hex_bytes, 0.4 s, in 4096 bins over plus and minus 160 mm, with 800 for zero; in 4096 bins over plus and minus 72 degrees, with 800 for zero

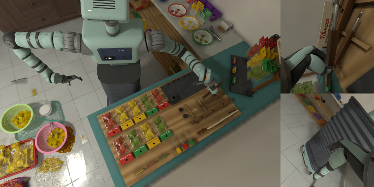R -497 1037 554, 0 100 -1, 82 1 57, 81, tips 13 -10 103, 18 89 104, 3 90 105. L 539 860 412, 43 84 32, -56 -3 83, 13, tips 13 -26 104, 17 -52 106, 4 -52 105. Base. Camera 1749, 4 91 41, 100 -4 0

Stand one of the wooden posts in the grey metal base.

8008008008008008000008008008008008008008008008006B48306AB7869AE7D1FFF800800800800800800800800800800800800
